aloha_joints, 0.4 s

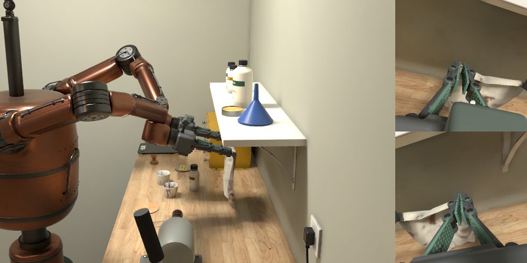R joints 108 54 -102 104 -154 61 -74, 773 -142 280, 96 0 -26, 0 -100 0, 1. L joints 117 36 -108 95 -147 65 -67, 772 27 280, 97 0 -26, 0 -100 0, 7. Torso joints 447. Camera 649 -1678 811, 1 96 -28, 100 -2 -1
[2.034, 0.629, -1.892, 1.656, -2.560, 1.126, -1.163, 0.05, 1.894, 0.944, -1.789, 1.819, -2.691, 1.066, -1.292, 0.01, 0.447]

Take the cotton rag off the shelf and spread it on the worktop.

[1.989, 0.589, -1.893, 1.477, -2.556, 1.010, -1.230, 0.05, 1.862, 0.885, -1.785, 1.637, -2.681, 0.953, -1.340, 0.00, 0.447]
